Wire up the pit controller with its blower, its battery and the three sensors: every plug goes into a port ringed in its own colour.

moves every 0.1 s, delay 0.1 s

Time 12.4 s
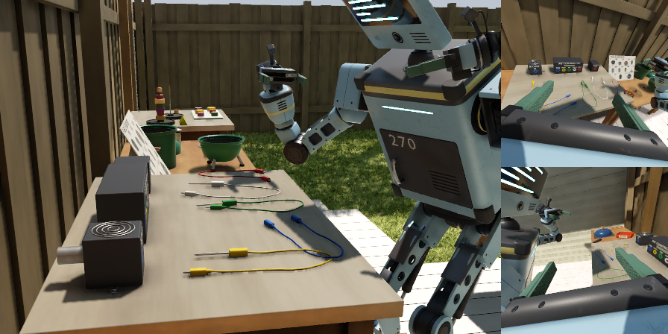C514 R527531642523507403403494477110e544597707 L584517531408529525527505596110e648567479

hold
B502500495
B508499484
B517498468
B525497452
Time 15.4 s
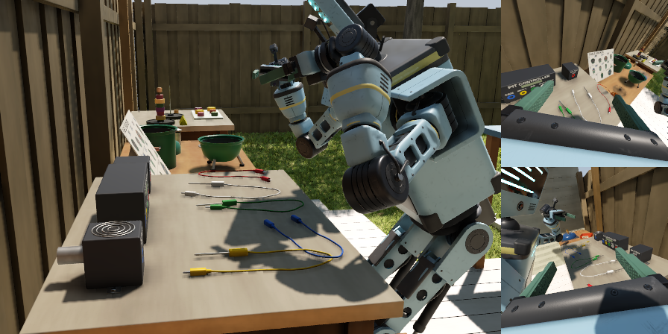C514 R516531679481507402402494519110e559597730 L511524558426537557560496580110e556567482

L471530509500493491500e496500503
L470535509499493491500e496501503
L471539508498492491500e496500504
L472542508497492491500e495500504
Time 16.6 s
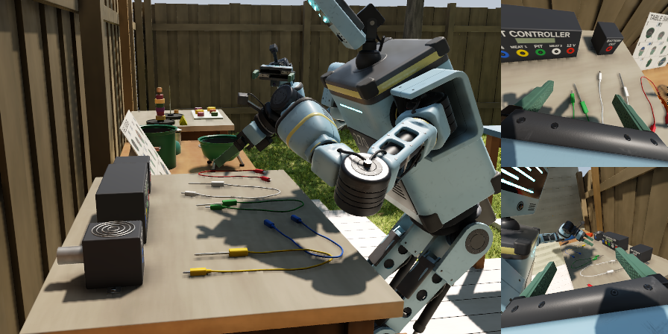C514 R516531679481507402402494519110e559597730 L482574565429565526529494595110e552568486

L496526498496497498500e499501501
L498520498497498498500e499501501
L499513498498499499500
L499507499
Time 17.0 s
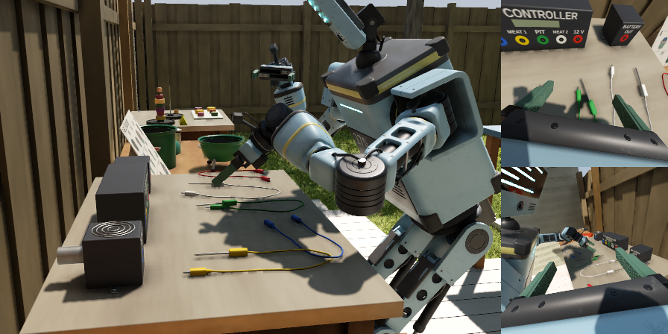C514 R516531679481507402402494519110e559597730 L480586564430569519524499597110e551568486

L500502500499500500500
hold
hold
L500500500
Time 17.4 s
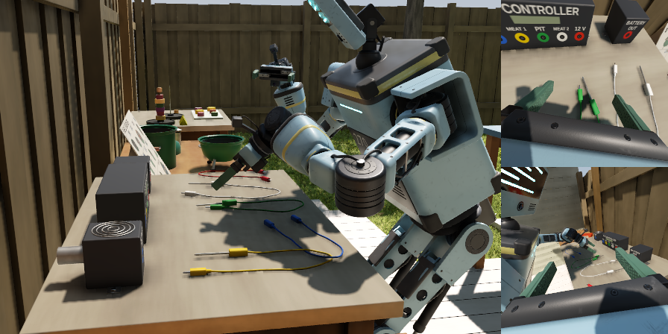C514 R516531679481507402402494519110e559597730 L480588563430569517524500597110e551568487

L500501500500500500460
L499503500500498499460
L498506500500496498460
L497509500500494498460
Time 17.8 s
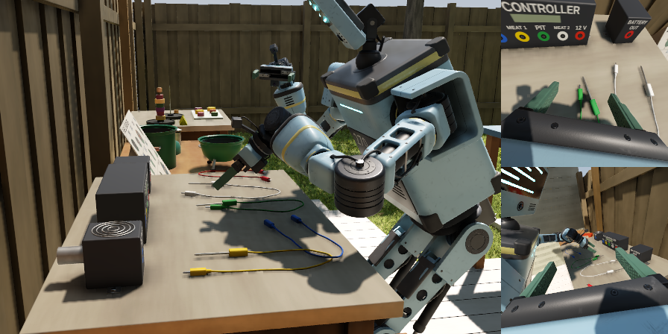C514 R516531679481507402402494519110e559597730 L479589563430570515521500598078e550569488

L496510500500493498460
L496510500500493497460
L497510500499493497470
L497511500499493498500
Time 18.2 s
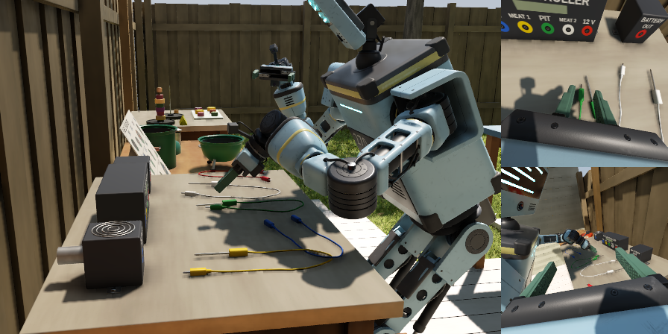C514 R516531679481507402402494519110e559597730 L478593563432573508511500599020e547571491

L497511500500493498500e494502508
L496510500500493497500
L497511501500494497500
L497516500500495498500
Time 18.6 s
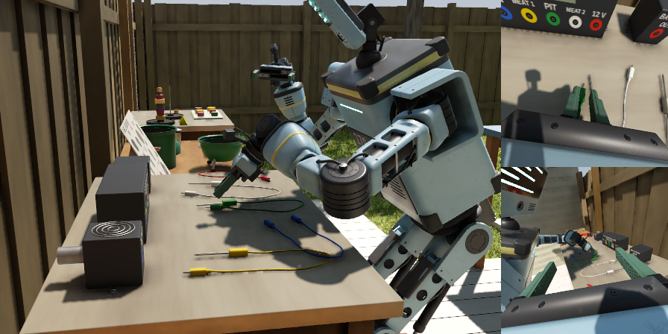C514 R516531679481507402402494519110e559597730 L476597563434575502502500600019e545572494

L498518500500496499500
L499515500
L500510500
L500507500
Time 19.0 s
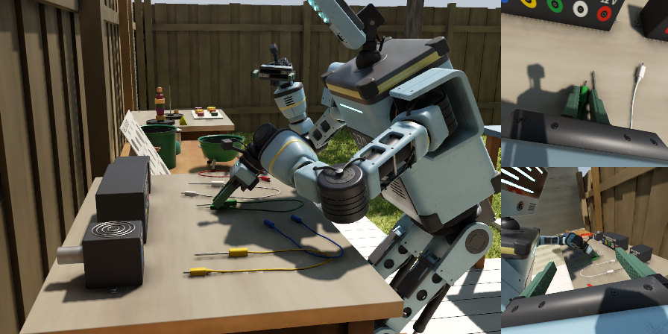C514 R516531679481507402402494519110e559597730 L475604563435576499497500600019e545575496

L501505500
L500503500
hold
hold
L500501500500500499481
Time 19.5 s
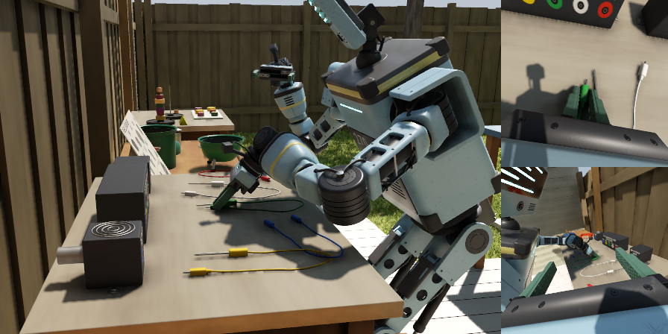C514 R516531679481507402402494519110e559597730 L476605563435576499497500600019e546576496

hold
hold
hold
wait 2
L499497499
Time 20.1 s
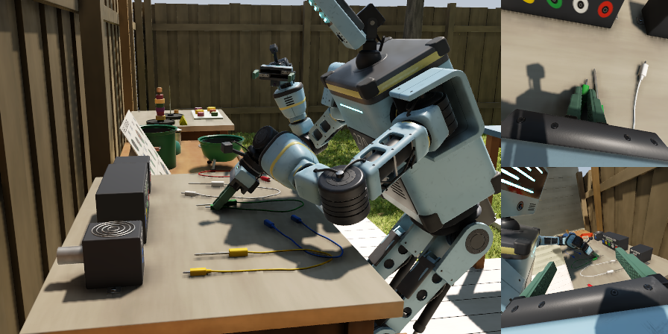C514 R516531679481507402402494519110e559597730 L476605564435576499497500600012e545576496

L499491498
L497480498
L495472496
L487469489500498500500
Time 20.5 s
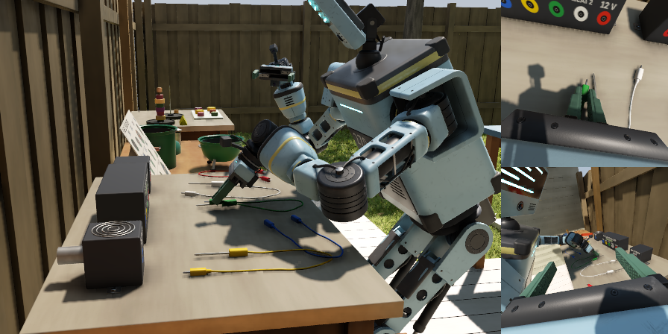C514 R516531679481507402402494519110e559597730 L475600563436576499498500600012e545575496

L478473480500496500500
L469483473500495500500e496484497
L464493469500494500500
L463500467500494501500
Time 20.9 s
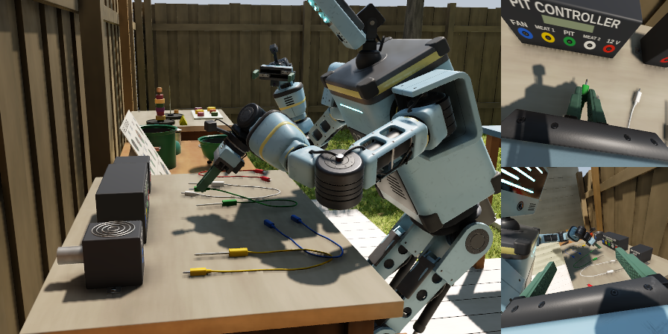C514 R516531679481507402402494519110e559597730 L464590554436577495492500600012e542568495

L465504469499494501500
L471511476499496500500
L477516483500498500500
L485516490
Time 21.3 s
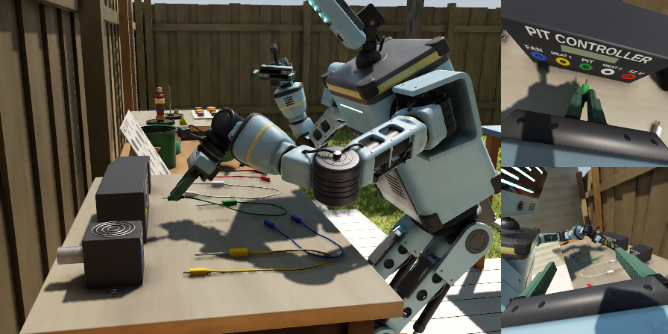C514 R516531679481507402402494519110e559597730 L450593542437577490484500599012e541566496

L492511495
L497506499
hold
hold
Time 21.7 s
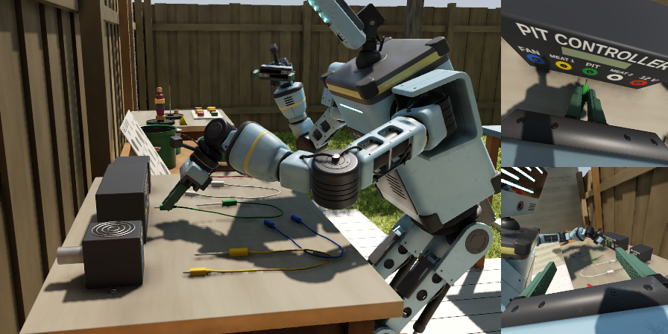C514 R516531679481507402402494519110e559597730 L447597540436576490484500599012e541568497

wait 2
L496499500
L492499501
L492499501
L493499501
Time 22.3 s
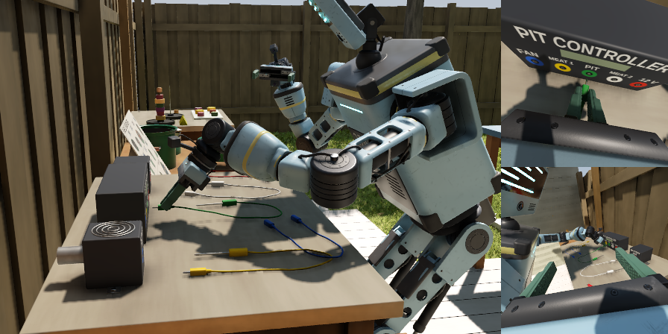C514 R516531679481507402402494519110e559597730 L445597540436576490484500599012e540568498

L494499500
L494500499
L494500498
L494500499
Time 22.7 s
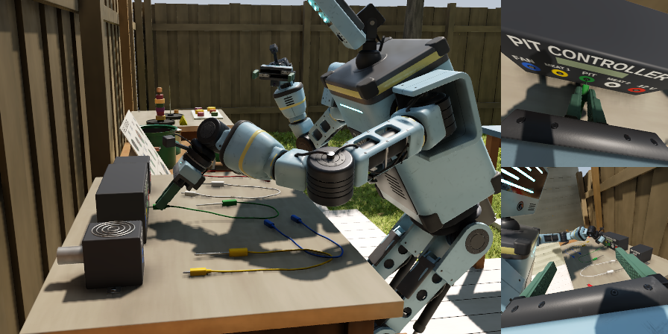C514 R516531679481507402402494519110e559597730 L442597540436576490484500599012e538567500

L495500499
hold
hold
hold
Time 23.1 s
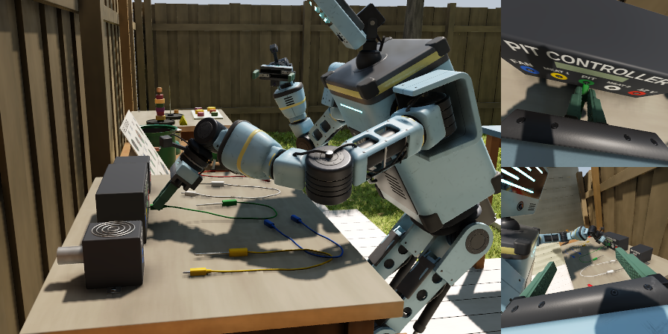C514 R516531679481507402402494519110e559597730 L441597540437577490484500599012e538567501

L494500499
L491500498
L488500498
L486500497
L486500497
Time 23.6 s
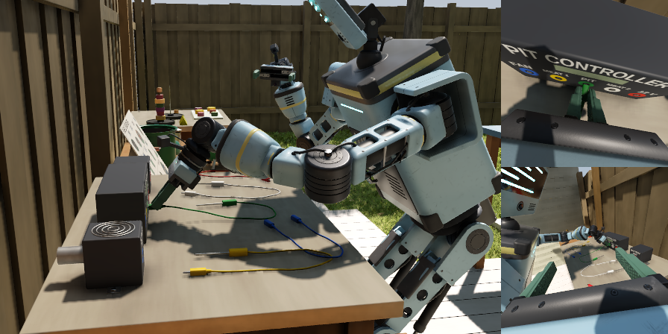C514 R517531679481507402402494519110e559597730 L440597540437577490484500599012e537567502

L486500497
L486500497
hold
hold
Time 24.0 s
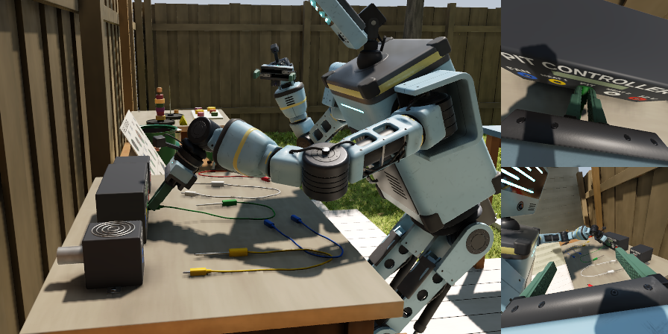C514 R517531679481507402402493519110e559597730 L438597539438578490484500599012e536566504

L494500498
L498500499
L501500500
L502500500
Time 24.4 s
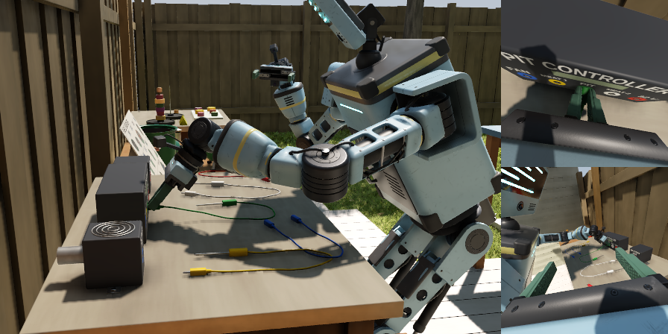C514 R516531679481507402402494519110e559597730 L438597539437577490484500599012e536567503

L502499501
hold
hold
L502499500500499500528
hold
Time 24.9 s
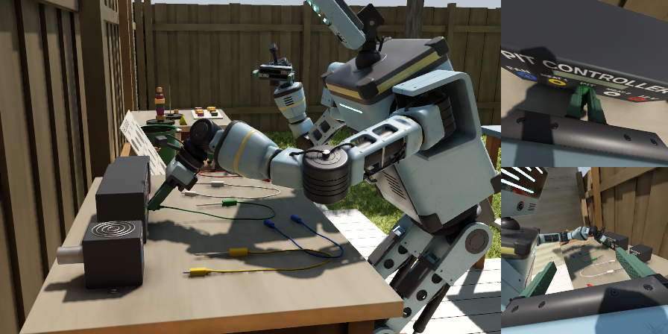C514 R516531679481507402402494519110e559597730 L438597539436576490484500599012e537567502

hold
L500501500
L501499500
L503494501
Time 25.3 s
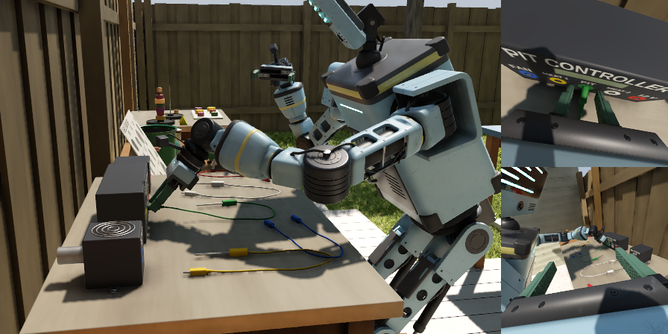C514 R516531679481507402402494519110e559597730 L439597539436576489483500599040e537567502

L507486502
L512478504500501500500
L516479515500503500500
L517489531500507500500
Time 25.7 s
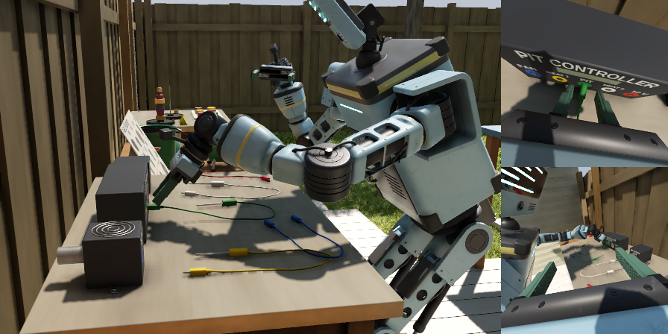C514 R516531679481507402402494519110e559597730 L443590541436576490484500599040e538565500

L516498544500510500500e496500506
L515504549500511501500
L514506550500512501500
L514508550500512500500
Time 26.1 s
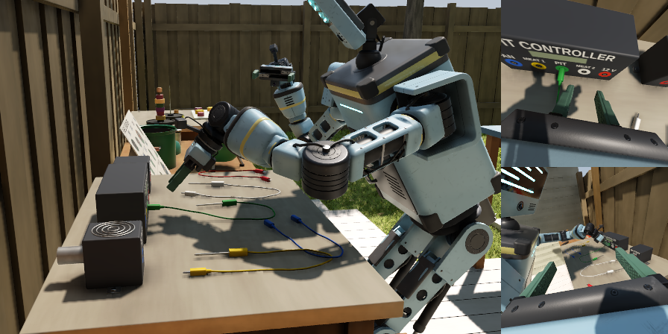C514 R516531679481507402402494519110e559597730 L450589559434576499499500600040e535566504

L514507550500512500500
L514507550500512501500
L513506546500511501500
L511505539500509501500
